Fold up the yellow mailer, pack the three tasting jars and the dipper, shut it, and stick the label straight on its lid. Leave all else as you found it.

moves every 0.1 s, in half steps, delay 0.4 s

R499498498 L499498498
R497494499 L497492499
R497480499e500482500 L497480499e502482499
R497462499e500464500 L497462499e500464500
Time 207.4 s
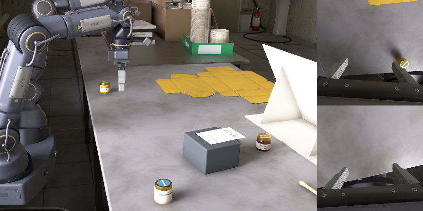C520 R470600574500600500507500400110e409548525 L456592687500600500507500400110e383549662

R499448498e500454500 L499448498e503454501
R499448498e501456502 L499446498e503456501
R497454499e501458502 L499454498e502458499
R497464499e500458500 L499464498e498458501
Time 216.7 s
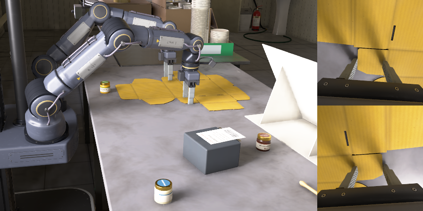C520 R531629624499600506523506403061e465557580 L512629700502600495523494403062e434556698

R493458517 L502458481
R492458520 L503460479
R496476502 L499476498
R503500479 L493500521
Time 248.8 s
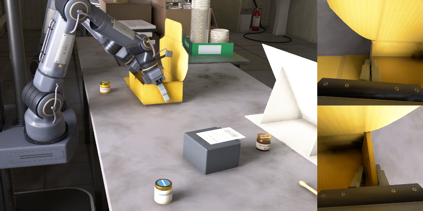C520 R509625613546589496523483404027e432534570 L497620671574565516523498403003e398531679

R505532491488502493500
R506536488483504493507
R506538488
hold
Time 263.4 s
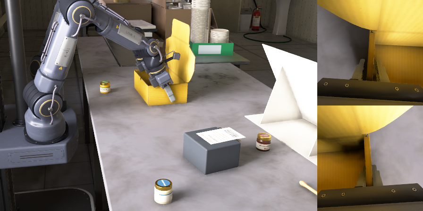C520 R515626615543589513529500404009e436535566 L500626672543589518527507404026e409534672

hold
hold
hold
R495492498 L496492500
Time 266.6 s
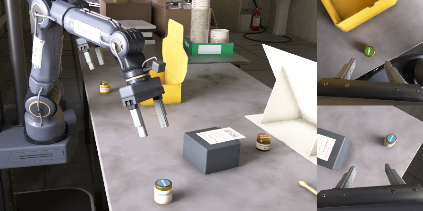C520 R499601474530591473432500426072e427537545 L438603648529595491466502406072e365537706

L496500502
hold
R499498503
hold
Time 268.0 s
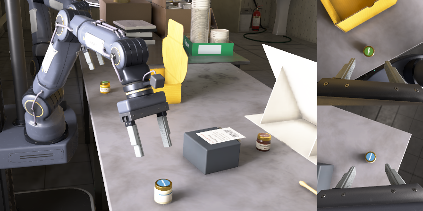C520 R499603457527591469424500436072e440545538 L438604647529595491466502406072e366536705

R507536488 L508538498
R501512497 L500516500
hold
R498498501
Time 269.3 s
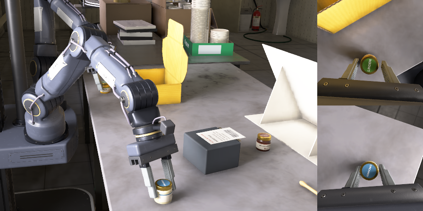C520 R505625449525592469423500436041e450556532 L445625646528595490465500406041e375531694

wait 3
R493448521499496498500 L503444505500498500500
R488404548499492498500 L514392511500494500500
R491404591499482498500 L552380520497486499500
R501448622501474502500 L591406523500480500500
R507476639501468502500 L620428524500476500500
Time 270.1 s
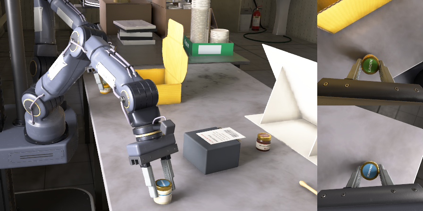C520 R505623450526592469424500435040e448554533 L446622646528596490465500406041e374532696

R505484640501466502500 L627444523500474500500e571484426
R505484644500466500500 L632466525499474498500
R506484646500466500500 L637488525501474497500
R507486643500466500500 L628522527501474497500
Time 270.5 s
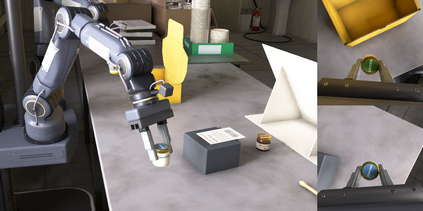C520 R504609472531591473435500424040e434540544 L462602650528596493477500403041e378530692

R505486644503466501500 L613552523499476498500
R505484644503466501500 L571592514499486498500
R505482644500466500500 L530616508499494498500
R504482647500466500500 L504602503
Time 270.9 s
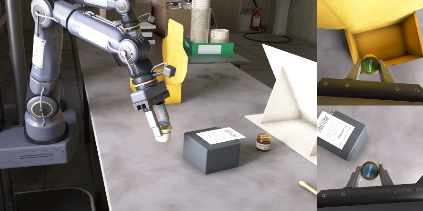C520 R505607501536591481456499410040e416533547 L490599655529596499496500400041e398530676

R503484645500466500500 L496566502
R503486640502466499500 L496532500499500498500
R504486642502466499500 L496518500
R503484645501466502500
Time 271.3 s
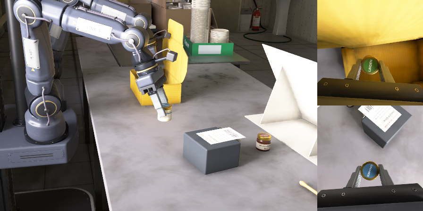C520 R507604531540591491479499402040e407533544 L500619658529596501503500400041e411535671

R503484640501466502500
R503484640502466499500 L498498501
R504486632502468499500 L498500501500500500510
R501490584500480500500 L498500501500500500509
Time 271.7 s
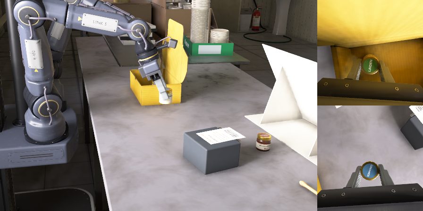C520 R508601561540592501503500400040e408533545 L500624657529596501503500400041e413535670

R498496532
hold
hold
hold
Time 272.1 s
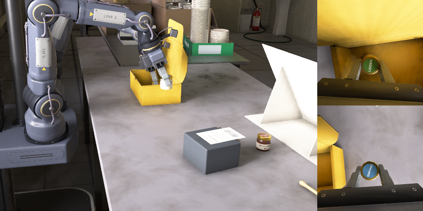C520 R509599586539592509523500403040e415532550 L500625658529596501503500400046e413535670

R499498498
hold
hold
hold
hold
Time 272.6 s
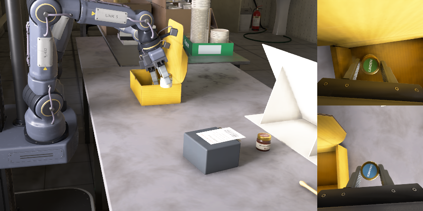C520 R508599586539592510524500403040e415532550 L500625657529596501503500400050e413535670

hold
R497498499
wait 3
L498464501
L498430501
L498412501
R496498511 L493416503500500500523
R496498555 L468418517501496502500
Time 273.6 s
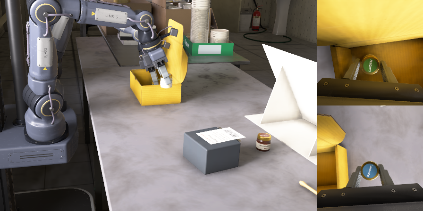C520 R508599586539592510524500403040e415532550 L500625657529596501503500400050e413535670

R496498606 L438426537500494504500
R495498638 L411442554499490507500
R495500638 L397462563497488508500
R494520630e539498577 L389474565498488510500
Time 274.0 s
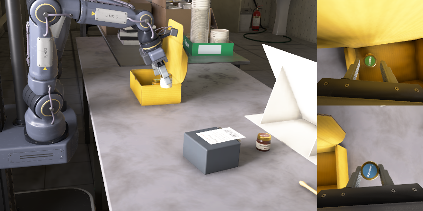C520 R508599587539592510524500403040e416532551 L499607658529596501503500400050e405532674

R496546611 L387482566501488511500
R497586572 L385494566501486511500
R499612530 L385504566499486512500
R498594501 L387508566499488512500
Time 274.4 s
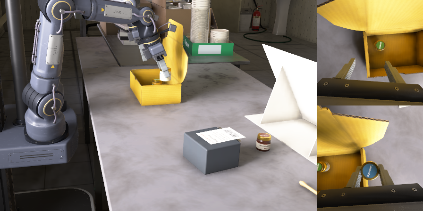C520 R508599614539592509524500403040e425531564 L481596669525597501510499401073e388529686

R496560497 L394510560500488509500
R496532497 L430508538501492506500
R498518496500500500510 L473504513
R500508496500500500509 L496500500
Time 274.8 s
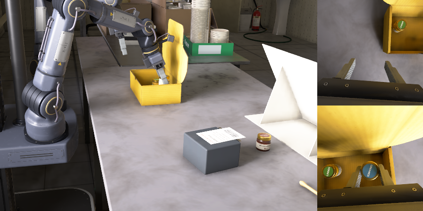C520 R507618627539592509524500403040e431533575 L457595682518598502519499402073e369534701

hold
hold
hold
hold
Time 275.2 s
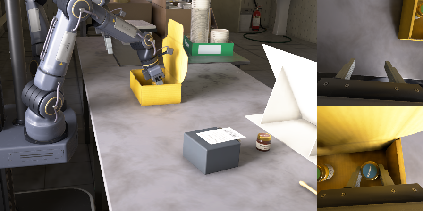C520 R507625627539592509524500403040e432533576 L446597689514599503524500403073e362537706

hold
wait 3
R501500497
hold
hold
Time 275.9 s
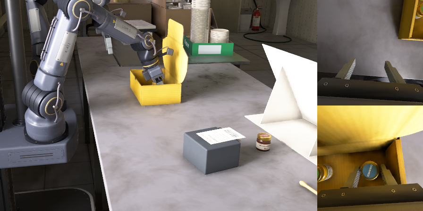C520 R507625627539592509524500403049e432533576 L446597689514599503524500403073e362537706

hold
R497464499
R497430499
R497412499
R495414494500500500523
R473424471498500505500
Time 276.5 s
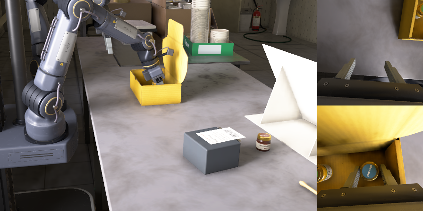C520 R507625627539592509524500403049e433534576 L446597689514599503524500403073e362537706

R444434445499500512500
R421456418497500517500
R408476407495500518500
R401486401494500520500
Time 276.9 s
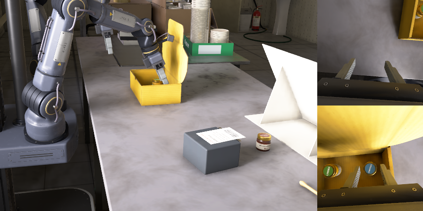C520 R506607626539592509524500403049e426531569 L446597689514599503524500403073e362537706

R401486401494500520500
R401486401495500522500
R406488406494500520500
R436494437495500513500
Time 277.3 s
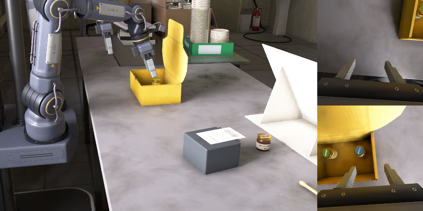C520 R490599609528596507524500403072e414531552 L446597689514599503524500403073e362537706

R474498475
R496500497497500504500
hold
hold
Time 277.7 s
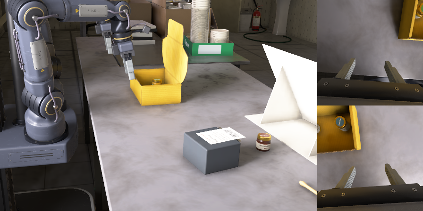C520 R471596590515599504524501403072e402535537 L446596689514599503524500403073e362537706

hold
B500496500
B500489500
B500481500
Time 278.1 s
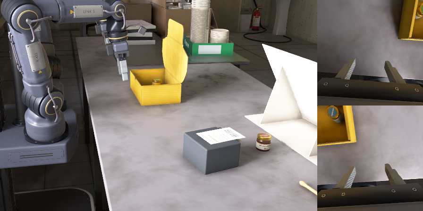C520 R470596589513599503524500403072e402535538 L446597689514599503524500403073e362537706

B500473500
B500466501
B500458501
B500452501
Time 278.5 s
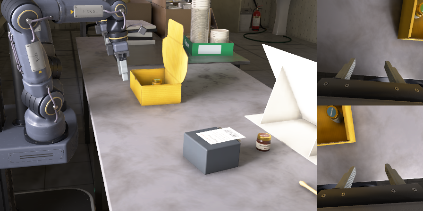C520 R471596587513599503524500403072e403535534 L446597687514599503524500403073e363537702

B500446500
B500440500
B500435501
B500433501
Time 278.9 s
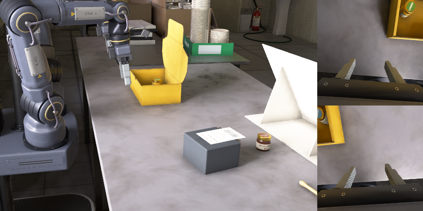C520 R474596572513599503524500403072e407535518 L450597672514599503524500403073e367537686

B500429501
B500426501
B500425501
B500425500
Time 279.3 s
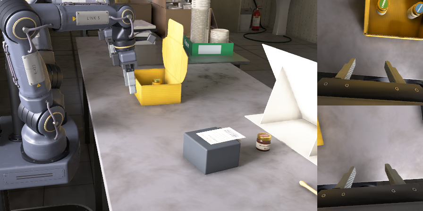C520 R480596548513599503524500403072e413535493 L456596647514599503524500403073e373537661

B500425500
B501427501
B501428501
B500433501
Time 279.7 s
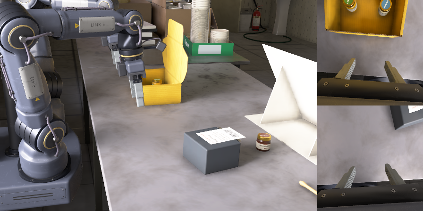C520 R488596518513599503525500403072e421535463 L463596618514599503524500403073e380537631

B500435501
B500439501
B500445500
B500451500
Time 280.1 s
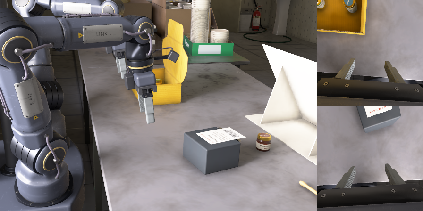C520 R495596489513599503525500403072e428535434 L470596589514599503524500403073e387537602

B500459500
B500465501
B500473501
B500481500
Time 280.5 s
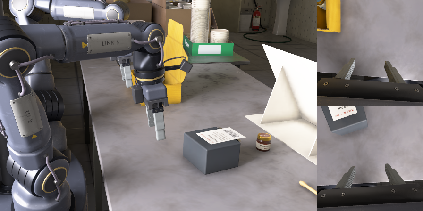C520 R501596465513599503525500403072e434535412 L476596565514599504525500403073e392537580

B500489500
hold
hold
hold
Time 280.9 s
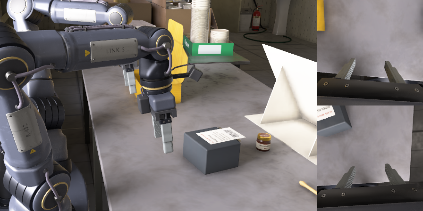C520 R505596452513599503525500403072e437535400 L479596552514599504525500403073e395537568

hold
hold
R556508495494470496467 L550502485500514496500
R612516493485442492500 L603506470498526492500
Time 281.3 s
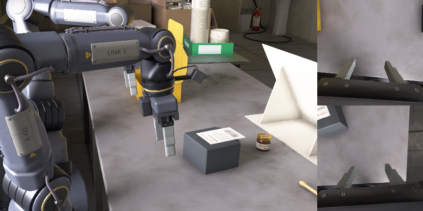C520 R505596451513599503525500403072e438535399 L480597551514599503525500403073e396537567

R643522489481428489500 L633510462497532490500
R642520491481426489500 L631508463498534487500
R642518491482426486500 L630506462498536486500
R642518491482426486500 L630508462498534487500
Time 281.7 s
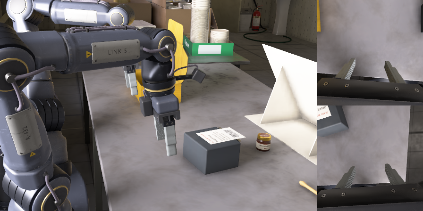C520 R512597451514599502538497408072e443533406 L486597549516599502519499402073e403533561

R642518491480426487500 L630508462498534487500
R641518492480426487500 L628506461497534488500
R643516493482426486500 L629506460496536487500
R641516492483426488500 L628506461498534486500
